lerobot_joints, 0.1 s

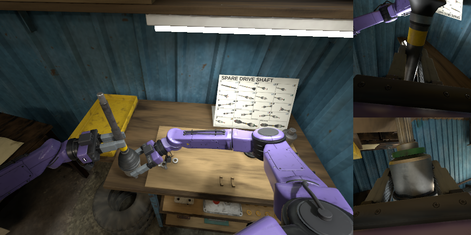R joints 62 41 90 90 -20 -43 -83, 494 8 110, -1 94 -35, -100 -2 -1, 69. L joints 83 47 80 94 23 -61 -94, 491 10 290, -16 -99 1, 99 -16 1, 25. Torso joints 834. Base. Head -23 45. Camera 126 -32 713, 65 -28 -71, -40 -92 0
{"right_j1.pos": 62.0, "right_j2.pos": 41.4, "right_j3.pos": 89.9, "right_j4.pos": 89.5, "right_j5.pos": -20.2, "right_j6.pos": -42.9, "right_j7.pos": -83.2, "right_grip.pos": 73, "left_j1.pos": 82.9, "left_j2.pos": 46.8, "left_j3.pos": 79.9, "left_j4.pos": 94.1, "left_j5.pos": 22.9, "left_j6.pos": -61.1, "left_j7.pos": -93.6, "left_grip.pos": 26, "t1.pos": 834.5, "forward.pos": 0.0, "left.pos": 0.0, "turn_left.pos": 0.0, "pan.pos": -23.4, "tilt.pos": 45.0}

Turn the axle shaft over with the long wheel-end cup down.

{"right_j1.pos": 62.1, "right_j2.pos": 41.8, "right_j3.pos": 90.0, "right_j4.pos": 90.0, "right_j5.pos": -20.1, "right_j6.pos": -42.9, "right_j7.pos": -83.1, "right_grip.pos": 63, "left_j1.pos": 82.9, "left_j2.pos": 46.9, "left_j3.pos": 79.7, "left_j4.pos": 94.3, "left_j5.pos": 22.7, "left_j6.pos": -60.9, "left_j7.pos": -93.7, "left_grip.pos": 15, "t1.pos": 834.8, "forward.pos": 0.0, "left.pos": 0.0, "turn_left.pos": 0.0, "pan.pos": -23.3, "tilt.pos": 45.0}
